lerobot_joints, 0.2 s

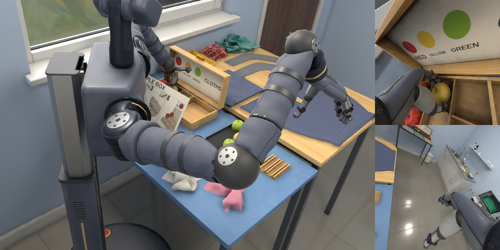R joints 111 44 -72 92 -101 97 -135, 568 -224 536, 0 0 -100, 100 0 0, 96, tips 15 -12 123, 21 106 124, 4 106 125, -13 107 122, -28 104 102. L joints 35 101 -91 98 31 -39 123, 259 687 52, 0 0 -100, -25 -97 0, 49, tips 15 -14 124, 24 -78 125, 6 -78 126, -10 -43 56, -22 -42 51. Torso joints 726. Base. Camera 121 -965 1061, 11 79 -60, 99 -9 7
{"right_j1.pos": 111.4, "right_j2.pos": 44.5, "right_j3.pos": -71.8, "right_j4.pos": 91.9, "right_j5.pos": -100.9, "right_j6.pos": 97.3, "right_j7.pos": -135.1, "right_grip.pos": 100, "right_thumb_x.pos": 14.9, "right_thumb_y.pos": -12.0, "right_thumb_z.pos": 123.1, "right_index_x.pos": 21.1, "right_index_y.pos": 105.6, "right_index_z.pos": 124.2, "right_middle_x.pos": 4.0, "right_middle_y.pos": 106.3, "right_middle_z.pos": 125.3, "right_ring_x.pos": -12.5, "right_ring_y.pos": 106.7, "right_ring_z.pos": 121.6, "right_little_x.pos": -28.1, "right_little_y.pos": 104.4, "right_little_z.pos": 102.2, "left_j1.pos": 34.8, "left_j2.pos": 101.0, "left_j3.pos": -90.7, "left_j4.pos": 97.9, "left_j5.pos": 30.7, "left_j6.pos": -39.0, "left_j7.pos": 123.2, "left_grip.pos": 51, "left_thumb_x.pos": 15.3, "left_thumb_y.pos": -14.4, "left_thumb_z.pos": 124.2, "left_index_x.pos": 23.8, "left_index_y.pos": -77.9, "left_index_z.pos": 125.3, "left_middle_x.pos": 6.0, "left_middle_y.pos": -78.2, "left_middle_z.pos": 125.5, "left_ring_x.pos": -10.0, "left_ring_y.pos": -43.1, "left_ring_z.pos": 55.9, "left_little_x.pos": -21.9, "left_little_y.pos": -42.0, "left_little_z.pos": 51.0, "t1.pos": 726.5, "forward.pos": 0.0, "left.pos": 0.0, "turn_left.pos": 0.0}

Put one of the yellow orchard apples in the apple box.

{"right_j1.pos": 111.4, "right_j2.pos": 44.5, "right_j3.pos": -71.8, "right_j4.pos": 91.9, "right_j5.pos": -100.9, "right_j6.pos": 97.3, "right_j7.pos": -135.1, "right_grip.pos": 100, "right_thumb_x.pos": 14.9, "right_thumb_y.pos": -12.0, "right_thumb_z.pos": 123.1, "right_index_x.pos": 21.1, "right_index_y.pos": 105.6, "right_index_z.pos": 124.3, "right_middle_x.pos": 3.9, "right_middle_y.pos": 106.3, "right_middle_z.pos": 125.3, "right_ring_x.pos": -12.6, "right_ring_y.pos": 106.7, "right_ring_z.pos": 121.6, "right_little_x.pos": -28.2, "right_little_y.pos": 104.3, "right_little_z.pos": 102.2, "left_j1.pos": 34.8, "left_j2.pos": 101.1, "left_j3.pos": -90.7, "left_j4.pos": 98.1, "left_j5.pos": 30.6, "left_j6.pos": -39.0, "left_j7.pos": 123.4, "left_grip.pos": 54, "left_thumb_x.pos": 15.3, "left_thumb_y.pos": -12.4, "left_thumb_z.pos": 124.2, "left_index_x.pos": 23.8, "left_index_y.pos": -79.9, "left_index_z.pos": 125.3, "left_middle_x.pos": 6.0, "left_middle_y.pos": -80.2, "left_middle_z.pos": 125.5, "left_ring_x.pos": -10.1, "left_ring_y.pos": -43.3, "left_ring_z.pos": 55.6, "left_little_x.pos": -21.6, "left_little_y.pos": -42.1, "left_little_z.pos": 51.1, "t1.pos": 726.5, "forward.pos": 0.1, "left.pos": 0.0, "turn_left.pos": 0.0}
